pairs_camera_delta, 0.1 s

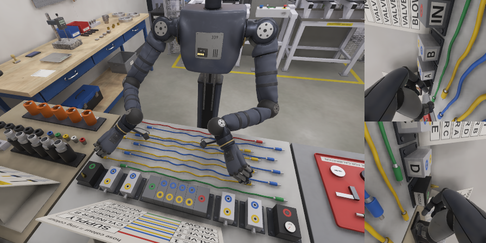R -357 133 772, -73 39 55, -21 65 -73, 10, tips 16 26 123, 16 59 124, 6 43 73, -10 40 65, -21 39 59. L 247 209 658, 76 59 27, 24 -65 72, 12, tips 15 -27 124, 16 -65 126, 6 -44 74, -10 -40 66, -21 -39 60. Base. Camera 674, -4 -72 -70

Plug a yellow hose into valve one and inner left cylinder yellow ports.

R: position x=+0 y=+0 z=+0 grip=+2 thumb thumb_x=-1 thumb_y=+1 thumb_z=+1 index index_x=-1 index_y=+5 index_z=+1 middle middle_x=+0 middle_y=+0 middle_z=+1 little little_x=+0 little_y=+0 little_z=+0 | L: position x=+0 y=+0 z=+0 grip=-2 thumb thumb_x=+0 thumb_y=-1 thumb_z=+0 index index_x=+0 index_y=+1 index_z=+0 middle middle_x=+0 middle_y=+0 middle_z=-1 ring ring_x=-1 ring_y=+0 ring_z=+0 little little_x=+0 little_y=+0 little_z=-1 | base forward=+0 left=+0 turn_left=+0.0
